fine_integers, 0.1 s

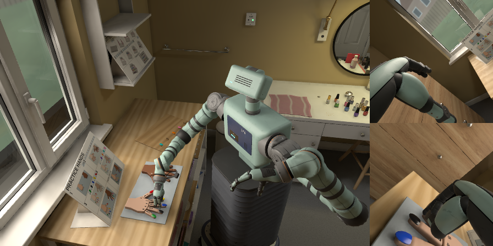R 521 -26 835, 13 27 -95, 66 69 29, 0, tips 18 37 68, 15 40 104, 5 37 63. L 355 364 1250, 38 -18 -91, -82 38 -42, 81, tips 13 10 103, 18 -89 104, 3 -90 105. Base. Camera 783 802 1930, -37 -73 -58, -88 47 -3
52138,-2559,83524,11233,28716,4764,0,1792,3689,6762,1459,3985,10426,499,3671,6265,35474,36372,124985,-15371,24114,-5309,8060,1282,1036,10331,1777,-8906,10425,343,-8955,10524,0,0,0

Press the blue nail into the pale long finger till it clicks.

51930,-2857,83461,11231,28722,4765,0,1828,3764,6838,1458,3885,10426,489,3620,6224,35568,36377,124952,-15374,24120,-5292,8060,1271,1034,10331,1783,-8905,10425,343,-8955,10524,-1,-1,-2
